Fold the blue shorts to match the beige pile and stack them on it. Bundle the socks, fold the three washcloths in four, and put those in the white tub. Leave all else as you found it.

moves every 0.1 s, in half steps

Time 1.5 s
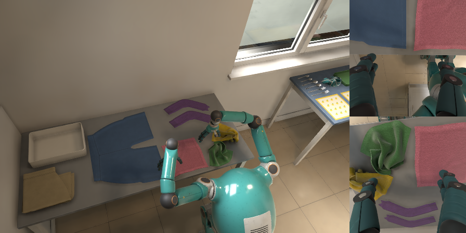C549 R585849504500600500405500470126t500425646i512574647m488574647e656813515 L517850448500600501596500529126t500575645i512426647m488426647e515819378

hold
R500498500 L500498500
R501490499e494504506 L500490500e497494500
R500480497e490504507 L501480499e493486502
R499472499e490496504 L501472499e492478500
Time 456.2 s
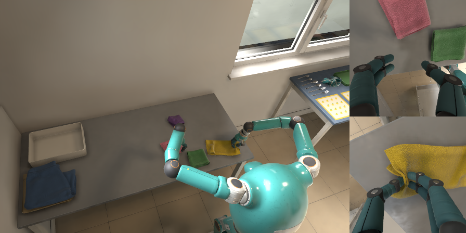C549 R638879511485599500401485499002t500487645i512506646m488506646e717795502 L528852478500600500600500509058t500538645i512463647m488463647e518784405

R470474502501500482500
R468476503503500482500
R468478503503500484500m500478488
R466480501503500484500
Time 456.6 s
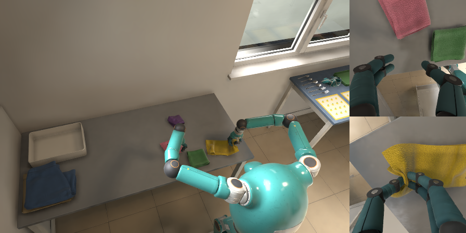C549 R632874512497600502400497499002t500487645i512506646m488505646e704792503 L528852478500600500600500509058t500538645i512463647m488463647e518784405

R466480501502500486500
R465482500503502488500
R464484502503502488500
R462488502503500488500
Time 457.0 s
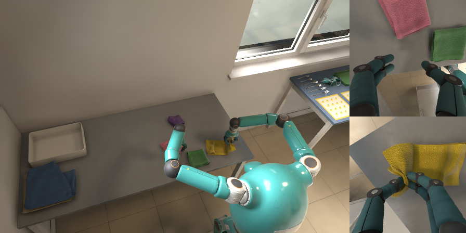C549 R624870512508600504400508500002t500486645i512505646m488505646e691790501 L528852478500600500600500509058t500538645i512463647m488463647e518784405

R462492502503500488500
R462498502504500487500e435498481
R462502502504500487500e432502476
R462506502506500487500
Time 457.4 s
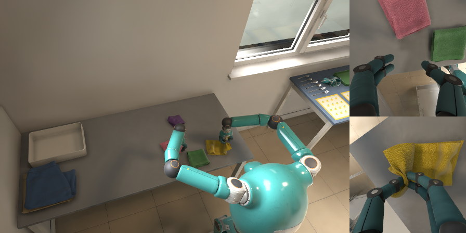C549 R616869512517598506402518500002t500486645i512505645m488505646e677791497 L528852478500600500600500509058t500538645i512463647m488463647e518784405

R462510502505502489500
R462516502503502488500 L500502500
R464516502504500487500
R466518501503500488500
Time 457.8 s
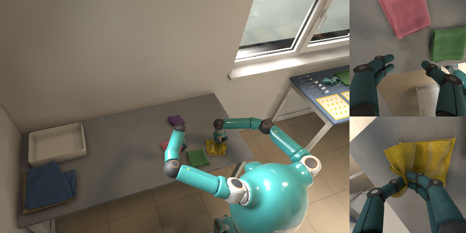C549 R609872512527596508404527501001t500486645i512505645m488505646e663795489 L528852478500600500600500509058t500538645i512463647m488463647e518784405

R469522499503500490500
R473522500504500493500
R477520502504500495500
R482518503504500495500
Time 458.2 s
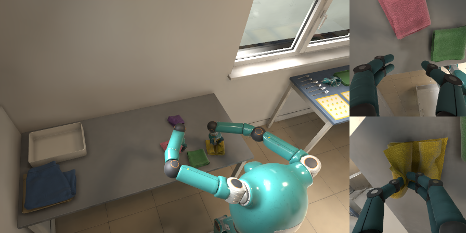C549 R603876512532594510405532502001t500486645i512505645m488505645e651802479 L528852478500600500600500509058t500538645i512463647m488463647e518784405

R487514501
R494508498501500498500
hold
hold
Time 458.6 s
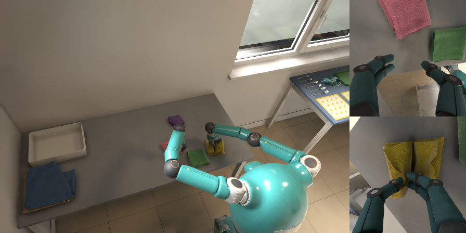C549 R601879512534593510406534502001t500486645i512505645m488505645e646806473 L528852478500600500600500509058t500538645i512463647m488463647e518784405

hold
hold
R498500501500500506500t500524486i500484491m500483491
R496500501499500512500t500508495i500501498m500500498
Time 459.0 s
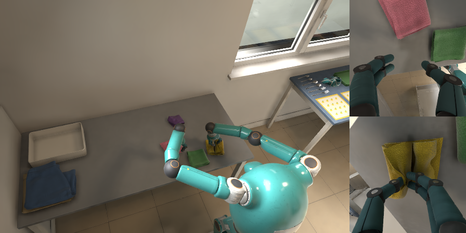C549 R601879512533594511405532502002t500486645i512505645m488505645e648805475 L528852478500600500600500509058t500538645i512463647m488463647e518784405

R496500501498500514500t500487500i500521501m500521501
R494500500497498516500t500480500i500525501m500527501
R494498500497498516500t500478501i500526501m500526501
R494498500497500516500t500488500i500514500m500514500
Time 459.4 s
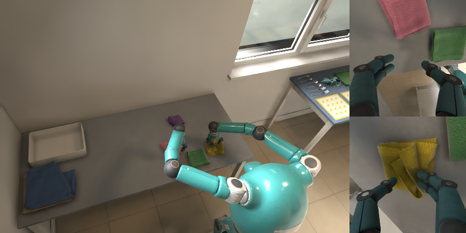C549 R599878512520597509402520501047t500467645i512531646m488531647e655802483 L528852478500600500600500509058t500538645i512463647m488463647e518784405

R494500498498500514500t500497500i500505500m500505500
R496500501498498514500e527488522
R496500501497498516500
R494500500497498516500
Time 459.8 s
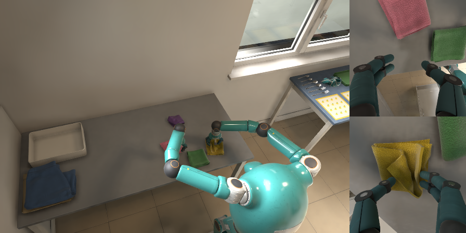C549 R598878512509599508400509500051t500466645i512533646m488534647e661800488 L528852478500600500600500509058t500538645i512463647m488463647e518784405

R494500498497498516500m500499500
R494500498498500514500
R496500501498500514500
R496500501497498516500
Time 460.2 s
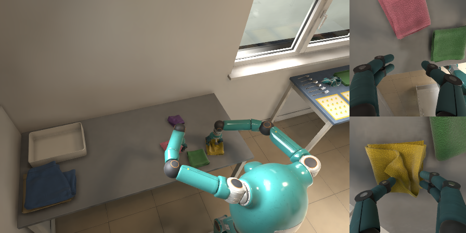C549 R596878512498600507400498499050t500466645i512533646m488533647e667799492 L528852478500600500600500509058t500538645i512463647m488463647e518784405

R496500501497498516500
R496500501498498514500
R496500499498500508500
hold
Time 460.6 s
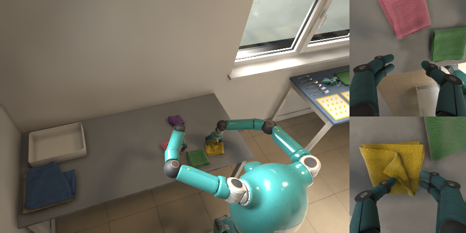C549 R595878512490599505401490498050t500466645i512533646m488533647e672800494 L528852478500600500600500509058t500538645i512463647m488463647e518784405

hold
R500500500
hold
R496500501499500502500
R489500501500500506500
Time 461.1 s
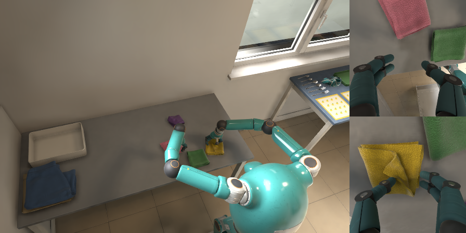C549 R594878512489599505401489499050t500466645i512533646m488533647e672800494 L528852478500600500600500509058t500538645i512463647m488463647e518784405

R485500500500498508500
R484498499499498510500
R479500500499500512500
R477500502499500512500
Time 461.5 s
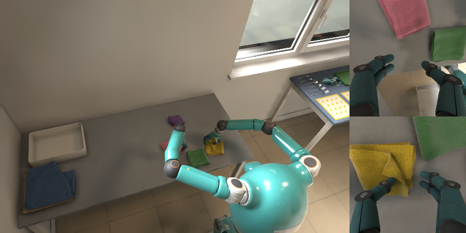C549 R591877512482598504402482498050t500466645i512533646m488533647e673801494 L528852478500600500600500509058t500538645i512463647m488463647e518784405

R475500501499500512500e493502496
R473500499499500510500e491502495
R475500499500500506500e488506492
R475504499499500504500e484510491
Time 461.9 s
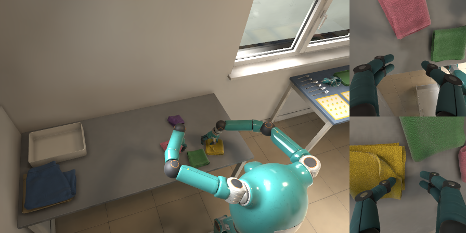C549 R585878512475597503403475498050t500466645i512533646m488533647e671803493 L528852478500600500600500509058t500538645i512463647m488463647e518784405

R475500501501500504500e482506489
R475502499501498504500e482506489
R477496502500500506500
R480494498498500506500
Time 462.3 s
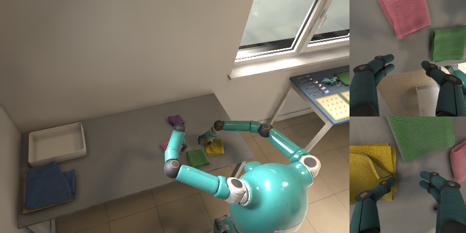C549 R579877512471596503404471498050t500466645i512533646m488533647e667804491 L528852478500600500600500509058t500538645i512463647m488463647e518784405

R485486500
R492478500501500502500
R496474499
R498474501
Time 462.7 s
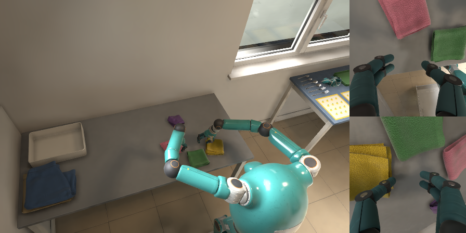C549 R578873512470595503405470498050t500466645i512533646m488533647e666802491 L528852478500600500600500509058t500538645i512463647m488463647e518784405

R499476502
R500480500
R500484500
R500488500499500502500
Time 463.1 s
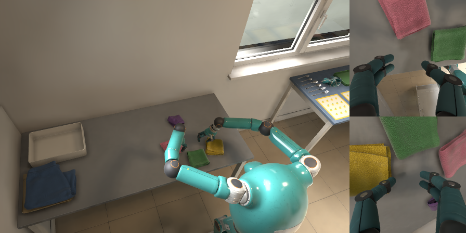C549 R578869512470595503405470498050t500466645i512533646m488533647e667800491 L528852478500600500600500509058t500538645i512463647m488463647e518784405

R500492500
hold
hold
hold
R511500499499500498500
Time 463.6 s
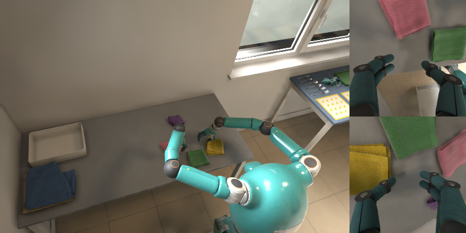C549 R578868512469595503405469498050t500466645i512533646m488533647e667799492 L528852478500600500600500509058t500538645i512463647m488463647e518784405

R526500497
R540502497499502498500
R549502495497502495500
R556500495497502495500e546484522
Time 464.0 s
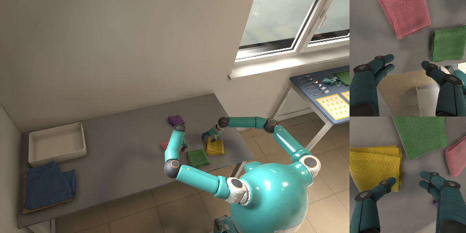C549 R587868511472596502404472499050t500466645i512533646m488533647e674798496 L528852478500600500600500509058t500538645i512463647m488463647e518784405

R560500494497502495500e550482521
R564500495496502493500e551484519
R565502498496502493500
R563510499
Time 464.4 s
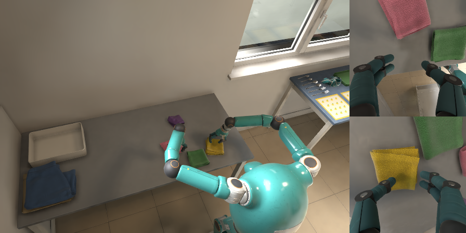C549 R599868511475597501403475501050t500466645i512533646m488533647e686795500 L528852478500600500600500509058t500538645i512463647m488463647e518784405

R559518498499500498500
R552526498499500498500
R544528500499500498500
R533526501
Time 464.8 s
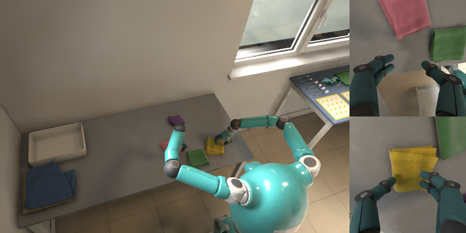C549 R611874511477597500403477501050t500466645i512533646m488533647e696796502 L528852478500600500600500509058t500538645i512463647m488463647e518784405

R523520500
R513510499
hold
hold
hold
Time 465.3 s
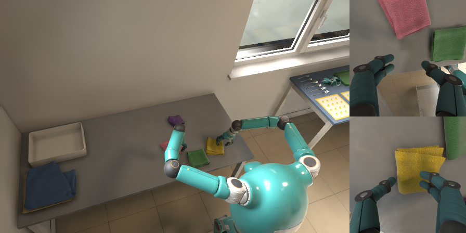C549 R613876511477597500403477501050t500466645i512533646m488533647e698797502 L528852478500600500600500509058t500538645i512463647m488463647e518784405

R499504502
R499508502
R500510500
R502512501
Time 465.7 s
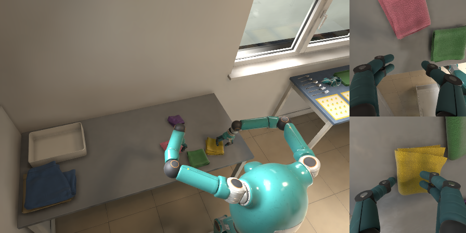C549 R613877511477597500403477501050t500466645i512533646m488533647e698798502 L528852478500600500600500509058t500538645i512463647m488463647e518784405

R502514501
R501516502
R499516502
R502518501e494502498
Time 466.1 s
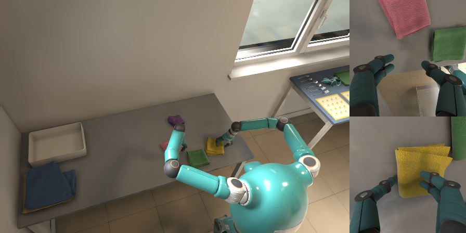C549 R614881511477597500403477501050t500466645i512533646m488533647e698800502 L528852478500600500600500509058t500538645i512463647m488463647e518784405

R502518501e494502498
R501516502
R502516501
R500514500
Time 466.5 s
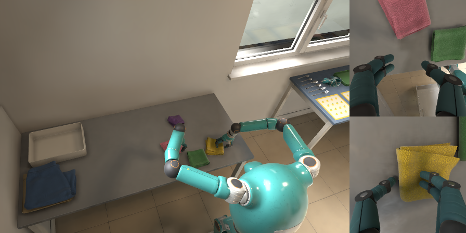C549 R614884511477597500403477501050t500466645i512533646m488533647e697801502 L528852478500600500600500509058t500538645i512463647m488463647e518784405

R500510500
R500508500
hold
hold
hold
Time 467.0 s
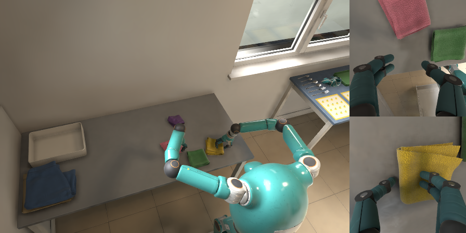C549 R614886511477597500403477501050t500466645i512533646m488533646e697802501 L528852478500600500600500509058t500538645i512463647m488463647e518784405

R498500501499500502500t500504500i500495500m500495500
R496500501500500506500
R494502500500500506500t500504500i500495500m500495500
R494502500500500506500t500504500i500495500m500495500
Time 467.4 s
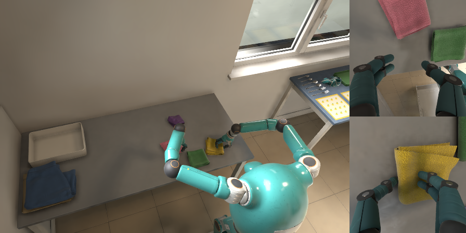C549 R613886512473596500404473501041t500470645i512528646m488528646e698803502 L528852478500600500600500509058t500538645i512463647m488463647e518784405

R494502500500500508500t500504500i500495500m500495500
R494502500500500508500t500504500i500495500m500495500
R496502501500500508500t500504500i500496500m500495500
R496502501502500509500t500504500i500496500m500495500
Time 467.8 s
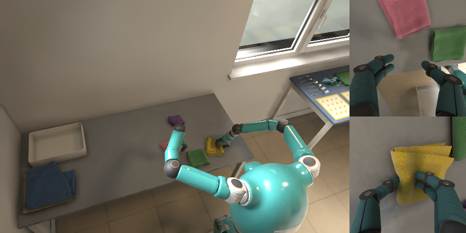C549 R612886512467595500405467501031t500475645i512523646m488523647e700804502 L528852478500600500600500509058t500538645i512463647m488463647e518784405

R496502499502500509500t500504500i500496500m500495500
R494504500500500508500i500496500m500495500
R496504501500500508500t500504501i500496500m500495500
R496504499500500508500i500496500m500495500
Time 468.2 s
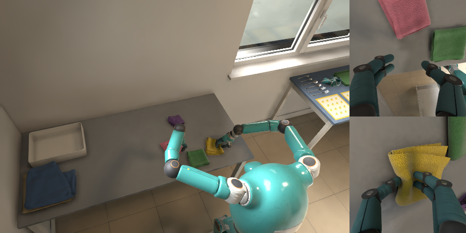C549 R611886512462592501408462501023t500479645i512519646m488518647e703806502 L528852478500600500600500509058t500538645i512463647m488463647e518784405

R496504499500500508500t500504501i500495500m500494500
R496506499500500506500t500505500i500495500m500494500
R496506499501500504500t500505500i500495500m500494500
R498504499499500502500t500505500i500494500m500493499
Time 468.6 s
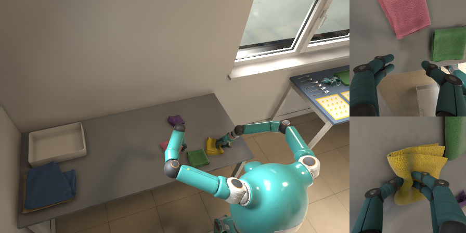C549 R610886512458591501409458501016t500482646i512516647m488515648e704807501 L528852478500600500600500509058t500538645i512463647m488463647e518784405

Rt500503500i500494500m500492499
Rt500501499i500493499
Ri500492499m500497499
Ri500492499
Ri500497498m500496498
Rt500508498i500493497m500492497
Rt500513495i500489495m500487495
Rt500517493i500486494m500485494
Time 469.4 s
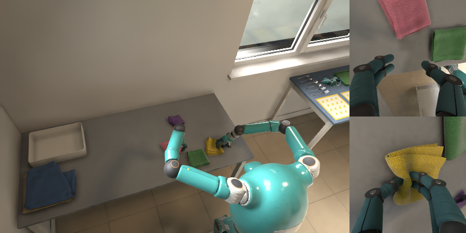C549 R610885512457591501410457501011t500483645i512511647m488511647e705807501 L528852478500600500600500509058t500538645i512463647m488463647e518784405

hold
hold
hold
R500498500499500502500
R500490500500500506500
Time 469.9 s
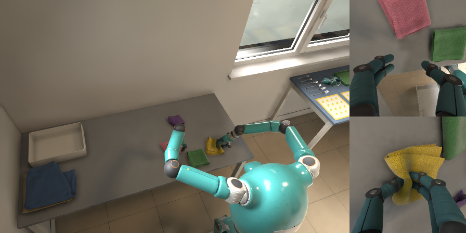C549 R609885512456590501410456501008t500485645i512510647m488510647e705807501 L528852478500600500600500509058t500538645i512463647m488463647e518784405

R498482499499500510500
R498472499501500513500
R496466499500500515500
R496464499500498515500
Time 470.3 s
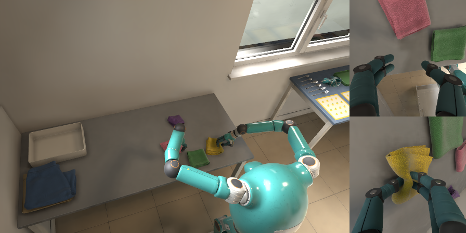C549 R609879512448585501415448501008t500485644i512510647m488510647e710806502 L528852478500600500600500509058t500538645i512463647m488463647e518784405

R496462501500496515500
R496462501499494512500t500513495
R498462499499494510500
R498462499499494510500e515484500
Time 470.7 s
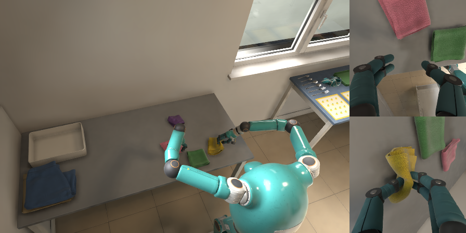C549 R608870512441580498420441498007t500485644i512511647m488510647e714804502 L528852478500600500600500509058t500538645i512463647m488463647e518784405

R498462501499494510500
R498462501499494510500
R498466499500494508500
R498470499500494508500
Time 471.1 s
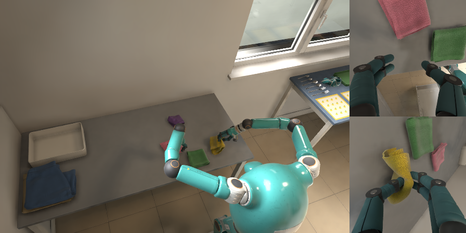C549 R607862512436576495424435495007t500486644i512511647m488510647e717802501 L528852478500600500600500509058t500538645i512463647m488463647e518784405

R500476500500496506500
R502482501501496504500
R500490500
hold
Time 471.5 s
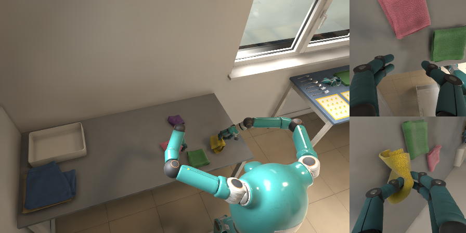C549 R607859512434575494426433493007t500486644i512511647m488510647e719801501 L528852478500600500600500509058t500538645i512463647m488463647e518784405

hold
hold
hold
hold
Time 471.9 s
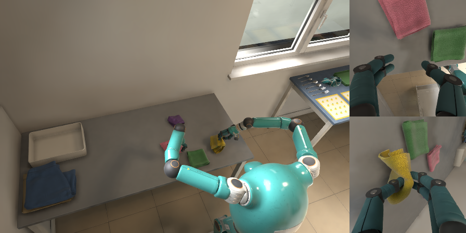C549 R607859512434575494426433493007t500486644i512511647m488510647e719801501 L528852478500600500600500509058t500538645i512463647m488463647e518784405

R500502500
hold
hold
hold
R506488502499498502500 L503498503500506500500t500508500i500491500m500492500
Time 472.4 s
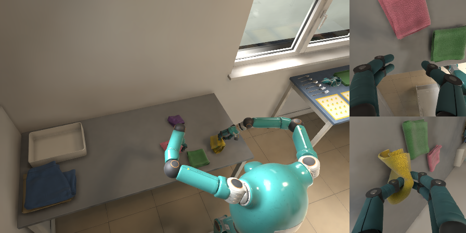C549 R607859512434575494426433493007t500486644i512511647m488510647e719802501 L528852478500600500600500509058t500538645i512463647m488463647e518784405

R514478502499496502500 L508496509500512500500t500517500i500483500m500483500
R520468504500494500500 L513492512500518500500t500521500i500476500m500476500
R524460503500492500500 L515490515500524500500t500527500i500476500m500478500
R530454504500492500500 L517488520500528500500t500517500i500482499m500482499
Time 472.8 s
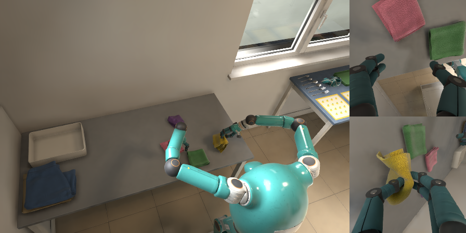C549 R611854512434574492426433491007t500486644i512511647m488510647e723799501 L530851480500600500600500498096t500557646i512443647m488443647e519784407

R534454504498490499500 L521490523500530500500t500510499
R534456504500490500500 L524492524500532500500t500503500
R536462504500490500500 L526492524500532500500
R536466504500490500500e529482494 L526492524501532502500t500501500
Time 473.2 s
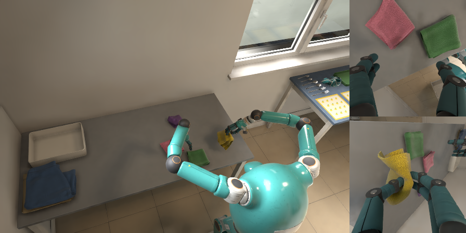C549 R619843513435574487427433485007t500486644i512511647m488509647e729796499 L536849485500600500596500473124t500572646i512430646m488430646e521784412

R537470502500492500500e529482492 L526492524503532505500
R539472501500494500500e530486490 L528494525502532507500
R539472503499494502500e531488488 L532494526505532506500
R541476503498492499500 L532496526505530506500
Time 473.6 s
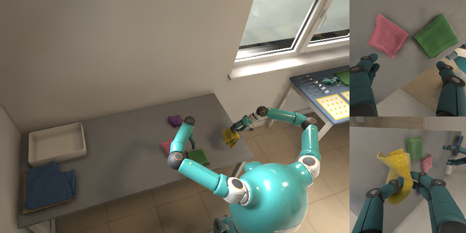C549 R627837513435574484428433481007t500486644i512511647m488509647e736792497 L542847491496600503587505451125t500572646i512430646m488430646e523784417

R541478501498492499500 L532496528505530506500
R541480501500494500500 L533496528505532506500
R541484501500494500500 L535496529505530506500
R539486501500494500500 L533496528505528506500
